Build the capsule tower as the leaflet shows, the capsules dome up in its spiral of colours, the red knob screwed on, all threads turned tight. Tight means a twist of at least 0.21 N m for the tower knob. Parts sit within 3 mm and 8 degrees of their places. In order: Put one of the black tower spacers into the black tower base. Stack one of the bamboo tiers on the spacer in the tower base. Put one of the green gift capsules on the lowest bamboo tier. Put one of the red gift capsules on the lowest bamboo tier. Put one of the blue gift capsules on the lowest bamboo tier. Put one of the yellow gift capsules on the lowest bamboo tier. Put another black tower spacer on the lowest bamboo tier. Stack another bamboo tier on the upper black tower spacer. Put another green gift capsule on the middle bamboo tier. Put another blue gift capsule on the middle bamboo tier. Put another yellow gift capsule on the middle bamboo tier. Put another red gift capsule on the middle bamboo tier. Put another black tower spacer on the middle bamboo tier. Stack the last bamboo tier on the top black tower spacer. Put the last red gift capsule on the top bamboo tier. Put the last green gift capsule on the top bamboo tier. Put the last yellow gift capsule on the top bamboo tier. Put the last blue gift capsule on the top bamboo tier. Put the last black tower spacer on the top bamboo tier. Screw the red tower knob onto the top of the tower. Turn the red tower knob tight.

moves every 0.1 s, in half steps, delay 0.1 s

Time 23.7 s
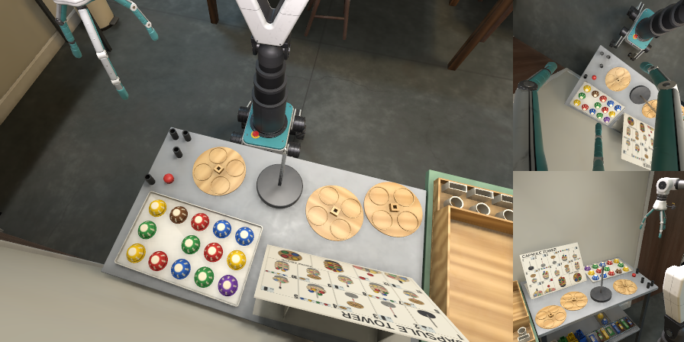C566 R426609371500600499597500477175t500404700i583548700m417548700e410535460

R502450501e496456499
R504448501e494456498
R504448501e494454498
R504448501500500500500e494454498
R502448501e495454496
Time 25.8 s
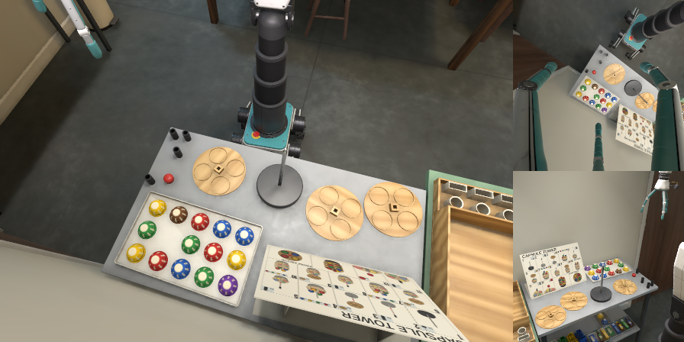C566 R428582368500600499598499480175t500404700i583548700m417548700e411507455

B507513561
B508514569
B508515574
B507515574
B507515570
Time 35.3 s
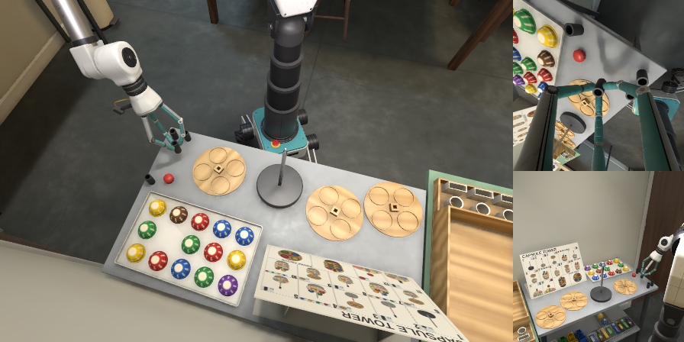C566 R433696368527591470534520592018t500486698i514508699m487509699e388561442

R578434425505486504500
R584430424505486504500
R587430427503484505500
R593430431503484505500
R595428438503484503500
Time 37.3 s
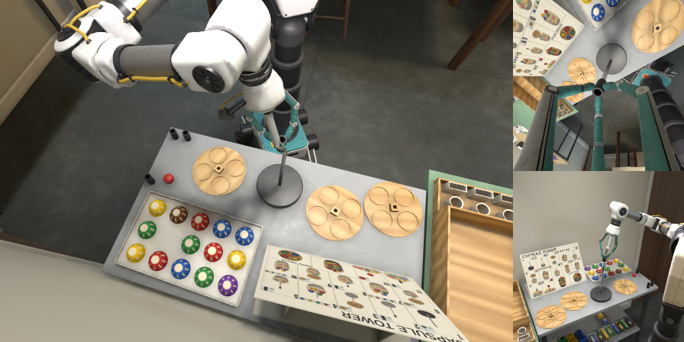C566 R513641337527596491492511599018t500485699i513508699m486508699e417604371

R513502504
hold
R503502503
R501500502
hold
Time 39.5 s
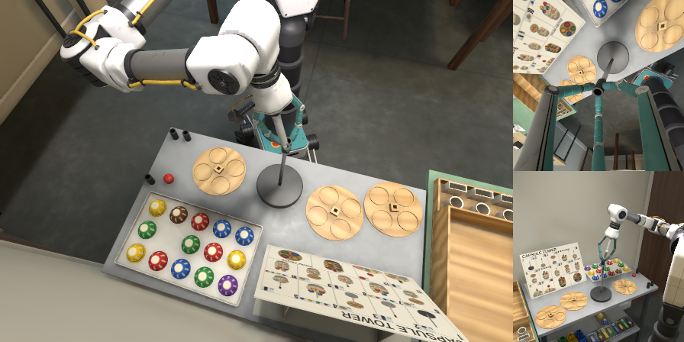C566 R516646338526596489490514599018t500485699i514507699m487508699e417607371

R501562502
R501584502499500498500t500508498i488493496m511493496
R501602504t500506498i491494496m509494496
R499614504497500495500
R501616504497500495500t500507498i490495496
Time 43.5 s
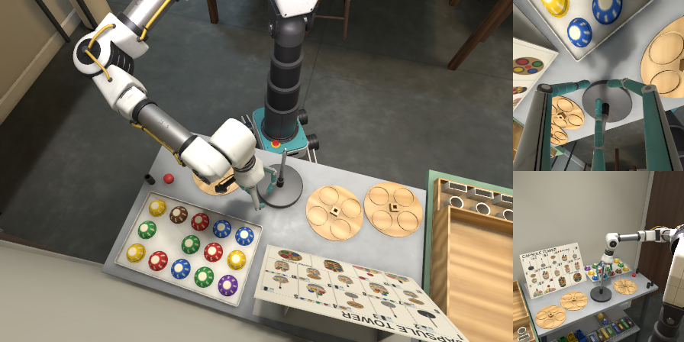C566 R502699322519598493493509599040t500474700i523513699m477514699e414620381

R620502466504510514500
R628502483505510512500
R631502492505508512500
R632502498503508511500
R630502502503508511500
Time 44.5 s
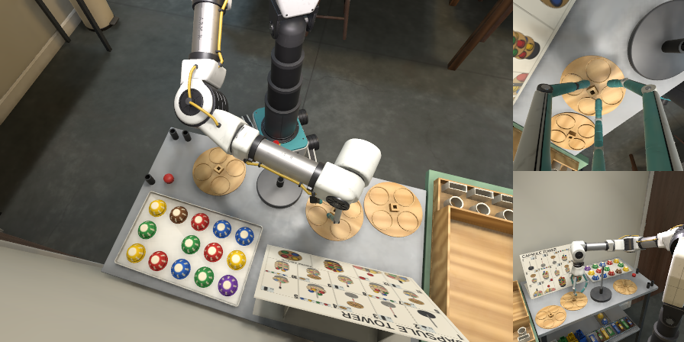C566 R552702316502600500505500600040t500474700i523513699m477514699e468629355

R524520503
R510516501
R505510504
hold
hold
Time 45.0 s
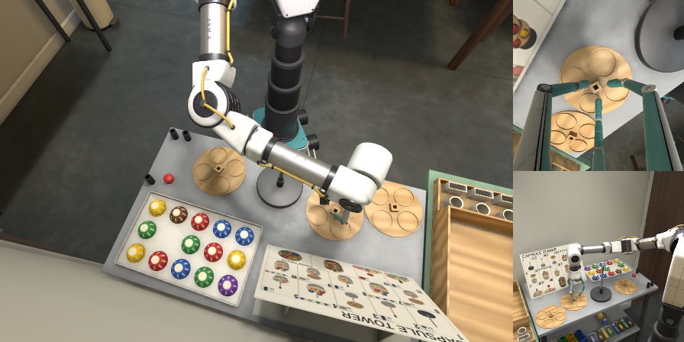C566 R556706317500600500506500600040t500474700i523513699m477514699e475631355

hold
R499510504
R500522506499502502500
R500528506
R501526504
R499520502
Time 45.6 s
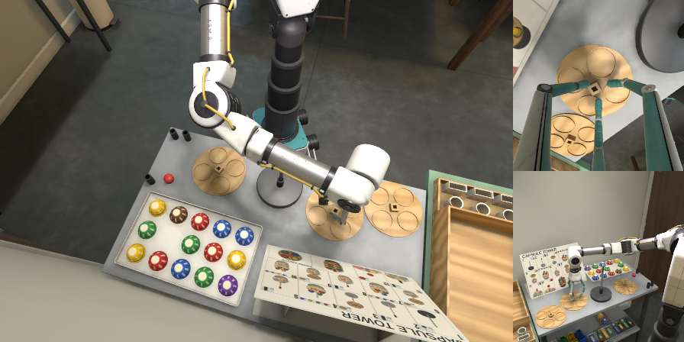C566 R556710317500600500506500600040t500474700i523513699m477514699e476632356

R499514502
R501506502
R501502502
hold
Rt500505500i496497500m505497500
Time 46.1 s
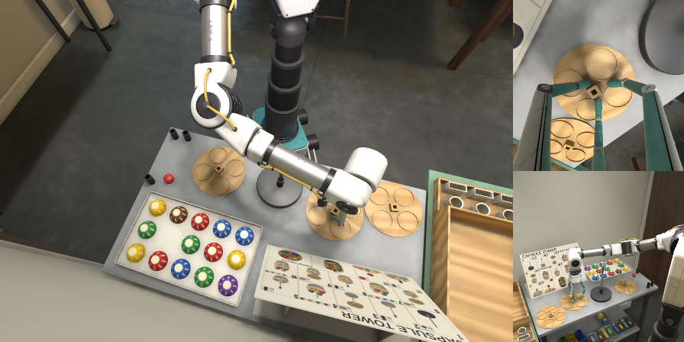C566 R556713317500600500506500600040t500474700i523513699m477514699e476633356

Ri491495500m509494500
Rt500505500i496498500m504497500
Rt500505500i496498500m504497500
Rt500502500
Rt500506498i492495498m509495497
Rt500510496i487492495m515491494
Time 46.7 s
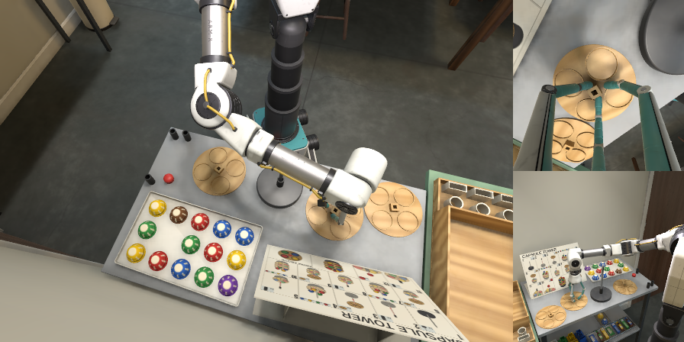C566 R556713317500600500506500600025t500480700i516509699m483510700e476633356

Rt500513495i486492494m517489493
R501492502i491495496m513487494
R501482502t500511497i493497498m511487495
R501472502t500508498i496498499m508487496
R501466502
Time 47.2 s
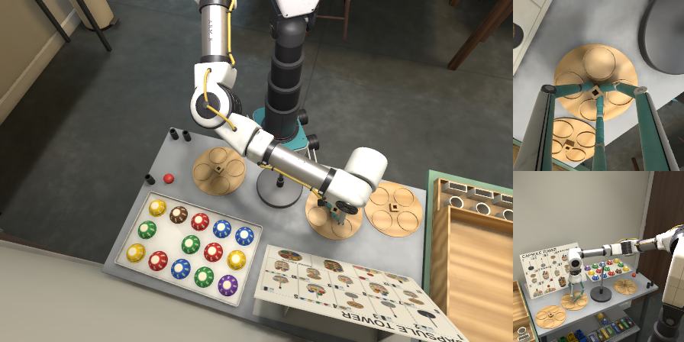C566 R556712317500600500506500600016t500482698i508505697m487511699e476633356

R501470502
R502480501t500510497i494498498m510487495
Rt500512497i493497498m512485495
Rt500513496i491496497m513484494
Ri492496497
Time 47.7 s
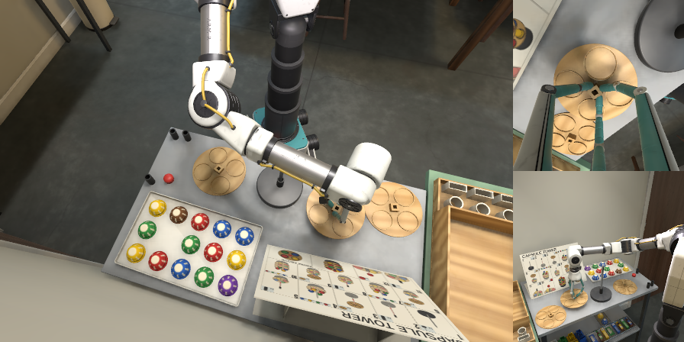C566 R556707317500600500506500600016t500481699i507504697m486510699e475631355

Ri493496497m515484493
R499484504m514485493
R499458504
R494426507498498499500
R488396511498496499500i494496497m514484493
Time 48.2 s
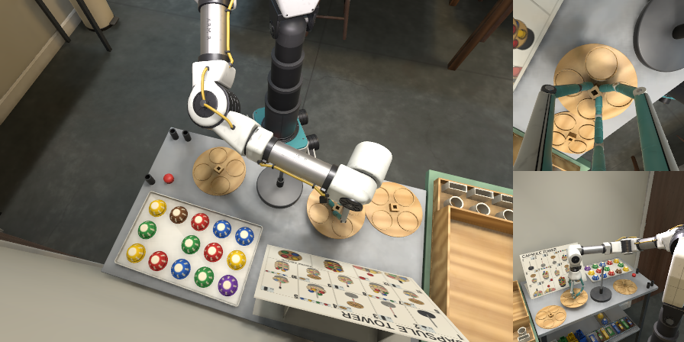C566 R556703317500600500506500600016t500481699i506504697m485509699e474629354

R482378513500494500500
R475368516500492500500
R472368517500492500500
R470368518500492500500e462426479
R467370522502492499500i495497498m514483493e456410479
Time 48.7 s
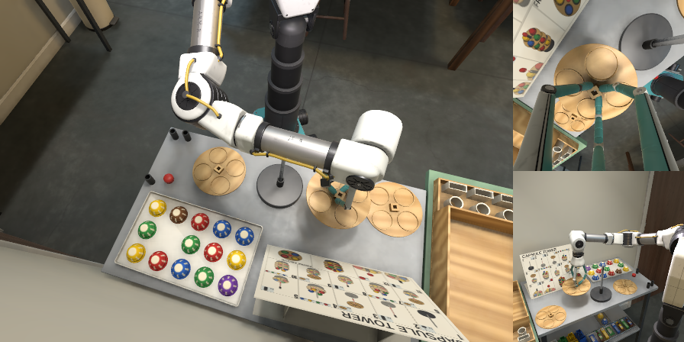C566 R551677320501600499501501600016t500481699i506504696m485509699e467617350

R462370524502492501500e452390480
R452376530502492501500e441390489
R443382533500490500500e432394499
R428400542501490498500e419414512
R411420549502490499500e403428526
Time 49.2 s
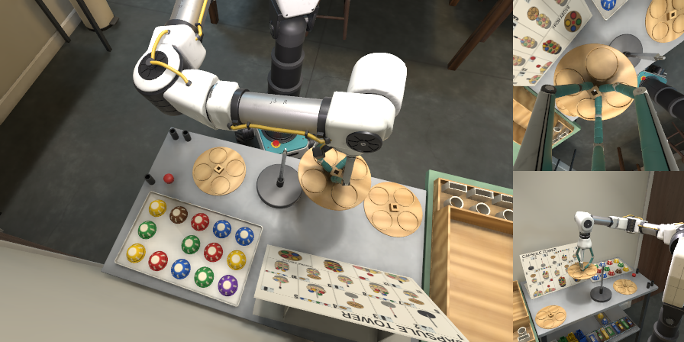C566 R542653325501600499495501600016t500481699i506504696m485508699e457598348

R400450557502490501500e391454539
R399476556502490501500i496497499
R410496551502492501500
R430506540502494501500
R452510528502496501500
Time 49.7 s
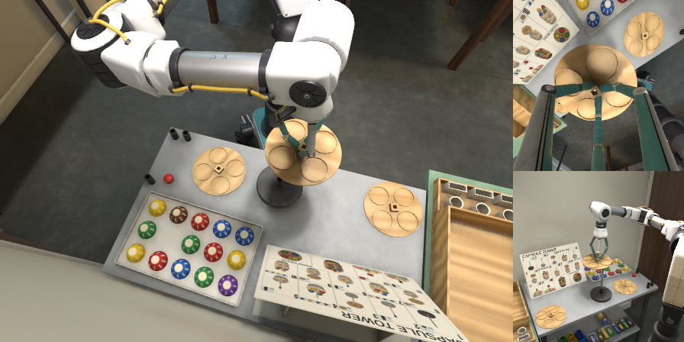C566 R521643336502600499488502599016t500481699i506504697m485509699e435589355

R472512519
R487510511
R496508507t499512496i497497498m514484493
hold
hold
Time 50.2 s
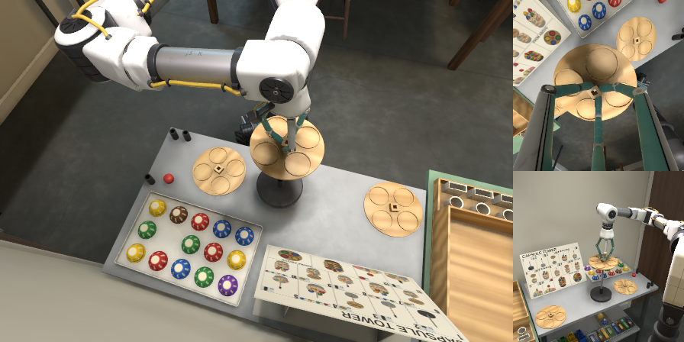C566 R514645339502600499486501599016t500481699i507504697m485508699e429590360

hold
R501504502500496500500
R502510501500492500500
R502516501500490500500
R502516501500490500500
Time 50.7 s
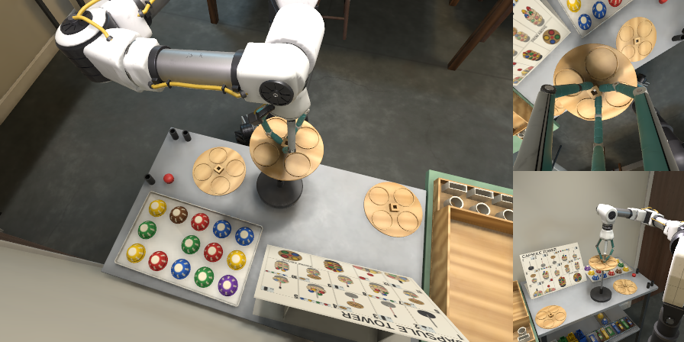C566 R514647339502600500483500599016t500481699i507504697m485508699e428591360

R501518502501492498500
R501522502501494498500
R499526502
R501530502
R501538502
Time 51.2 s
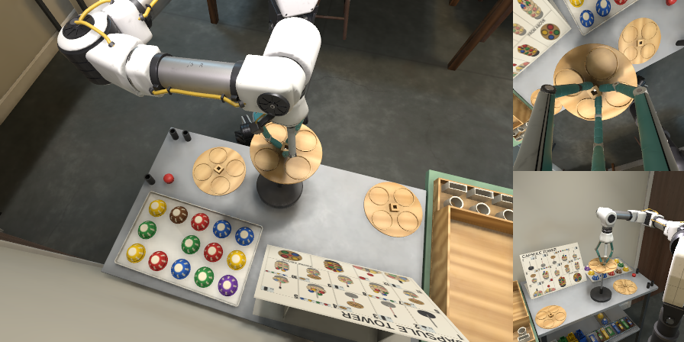C566 R514652339503600501479500598016t500481699i507504697m485508699e428593360

R501550504499500498500
R499568504496500491500
R499578504494500484500
R496584505492500477500
R494586505489500472500
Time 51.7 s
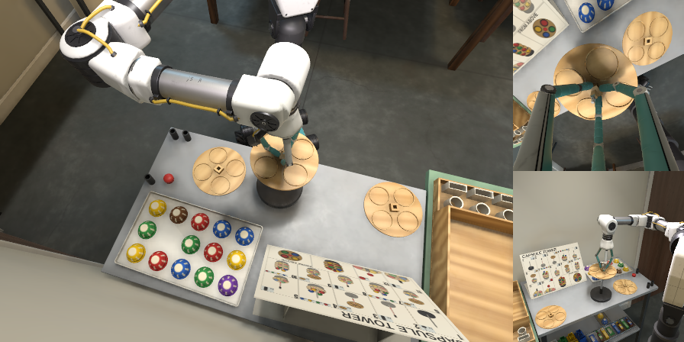C566 R514666339509600499479503598016t500481699i507504697m485509699e422600366

R494588505489500472500
R497588503491500474500t499512497i498497500m515484493
R499588504e471522535
R501586502
R502576501499500498500t499513497i496498499
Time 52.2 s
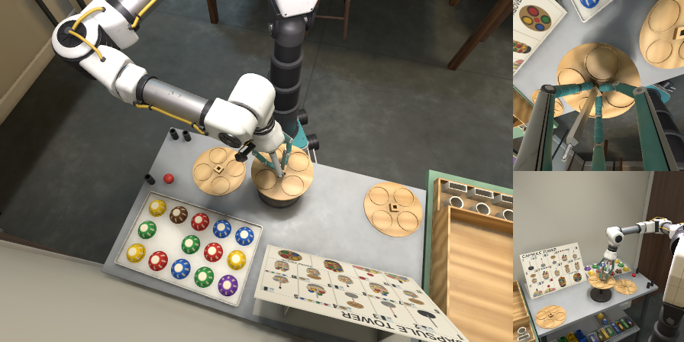C566 R514684339525597493480512597017t500481699i508503697m486509699e413605375

R503562503
R501542502
R503526503t499511497i497499499m512484494
Rt499510497i498500499m511485495
Rm510486495
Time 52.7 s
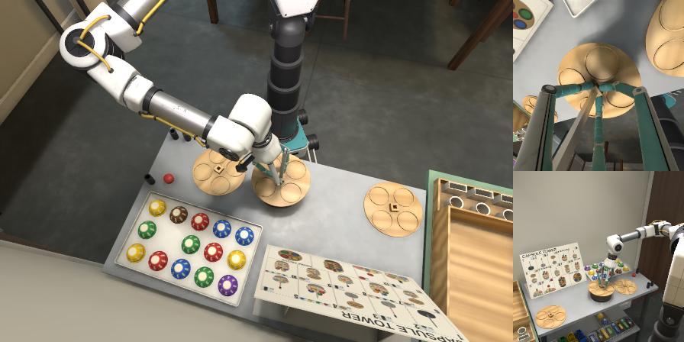C566 R514697339526596493480513597017t500481699i508504698m486509699e414609376

R501500502t499509497i499500499m510487495
hold
Rt499510497i498500499m510486494
Rt499514496i495498499m514483493
R503498503500506500500i494498498
R503498503500510500500t499513496m513483493
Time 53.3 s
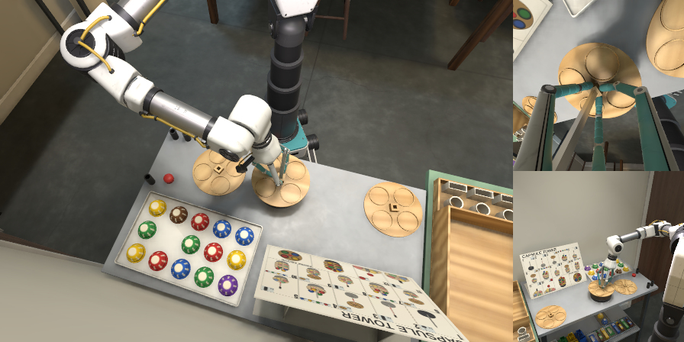C566 R514697339526596493480513597017t500481699i508504697m486509699e414610376

hold
hold
hold
Rt500509497i497499499m511488495
Rt500503499i499500500m503495499
Rt500499500i501500500m499500500
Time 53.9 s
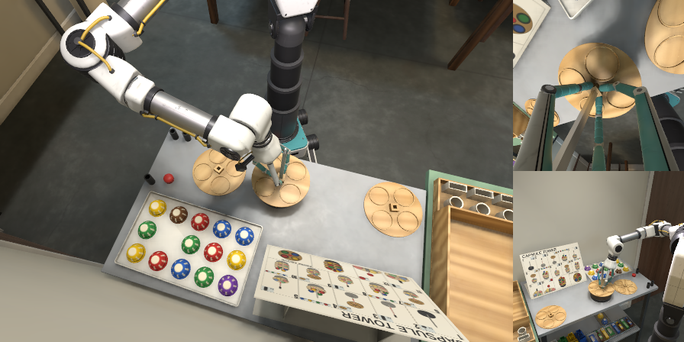C566 R514697339526596492484513598017t500481699i508504697m486509699e414610376

R501500502t500499500i501501500m499500500
Rt500498500i502501500m498501500
Rt500498500i502502500m498501500
Rt500495500i508505501m494502500
Rt500495500i514509502
Rt500498500i516510503
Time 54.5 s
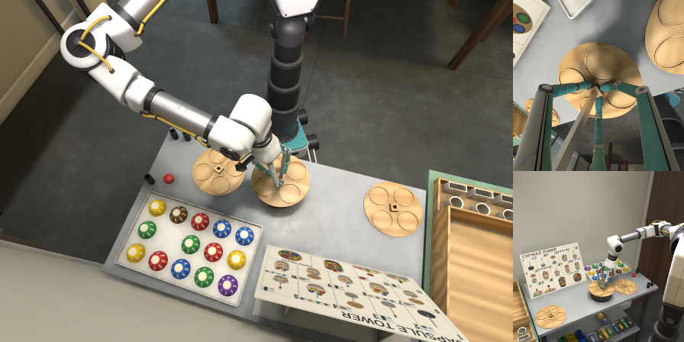C566 R514698339526596492484513598026t500475699i510505696m481512699e414610376

Ri517510504
R499500504i516510505
R483492510i516510505
R469484514i516510505
R462480516i515509504
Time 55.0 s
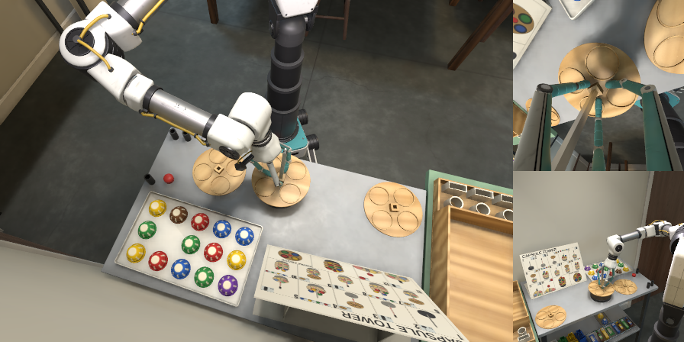C566 R513696339526596492484513598037t500475699i522513698m478513699e414609376

R467480513501500502500i509506503
R476480510501500504500i500500501
R483482508502500507500i491495498
R488480507503500511500i489493497
R490478505506500516500i492495498
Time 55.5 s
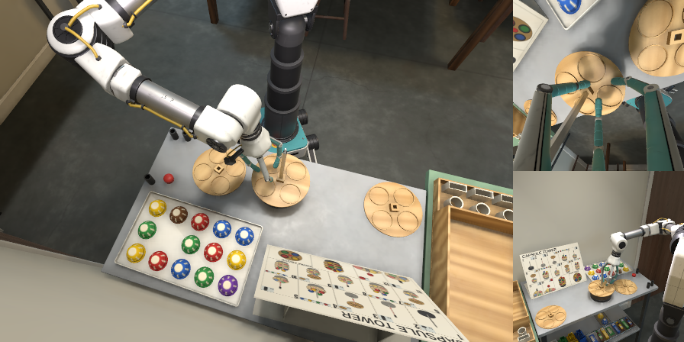C566 R506693342523597492484512598042t500475699i528516701m478513699e409606380

R492470506508500523500
R490464507509500527500
R488462507509500527500
R485464508505500524500
R483468508503500518500
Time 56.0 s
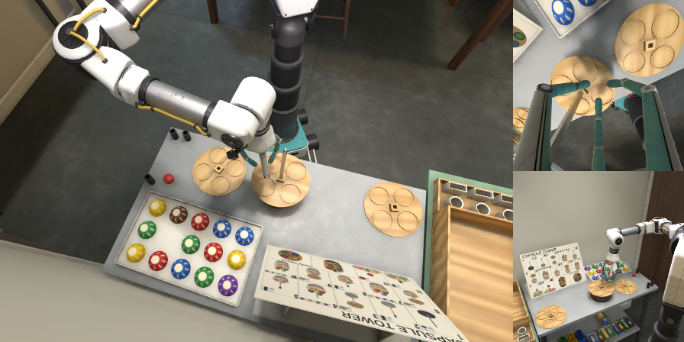C566 R502686343507600498483503598038t500475699i522513700m478513699e414605374

R483474508503500511500
R488482507
hold
hold
hold
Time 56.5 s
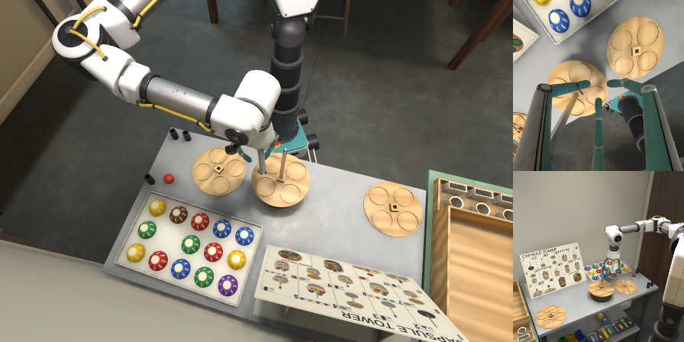C566 R499682344500600500483500598038t500475699i522513700m478513699e415603372

Rm499500500
Rt500490503i509505503m491505503
Rt500468505i528516505m471517505
Rt500448503i543525503m457525503
Rt500448498i546526498m454526498
Rt500465496i534520495m466520495
Rt500482497
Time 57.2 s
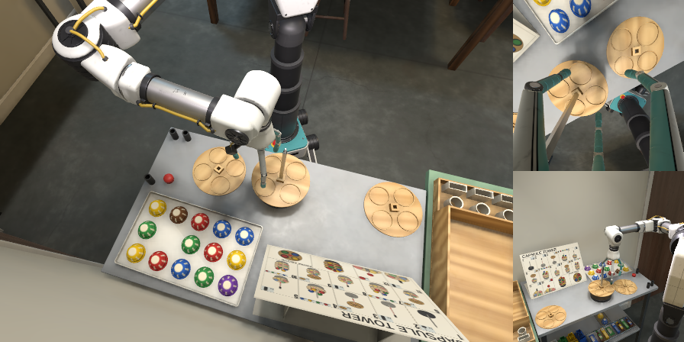C566 R499682344500600500483500598154t500415702i572541703m428541703e415603372

hold
Rt500497499i502501499m498501499
R498498499t500502499i498499499m502499499
R485504487t500508500i493496500m507496500
R467514470t500512500i490494500m510494500
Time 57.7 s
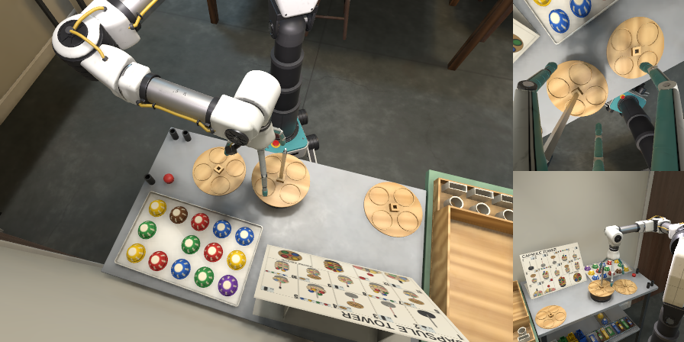C566 R499683344500600500483500598175t500406699i581547700m419547699e415603372

R446522449t500512500i490494500m510494500
R430528432500498500500t500511500i491494500m509494500e472486525
R419530420t500511500i491494500m510494500e474486524
R414532417t500511500i490494500m510494500e479494521
R412532416498498499500t500511500i490495500m510494500
